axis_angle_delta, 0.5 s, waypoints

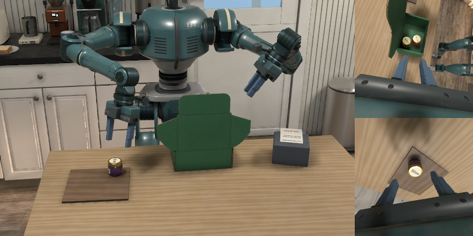R 587 -239 981, 19 -18 -97, 69 72 0, 76. L 532 203 1110, 0 -58 -82, -100 -1 0, 28. Base. Camera 1940 -184 1655, -91 9 -41, 11 99 -1

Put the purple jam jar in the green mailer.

right position: 1.2 -0.8 -4.1; rotation: -0.06 0.19 -0.98 1.4
left position: 0.0 0.0 0.0
base: 0.0 0.0 0.0
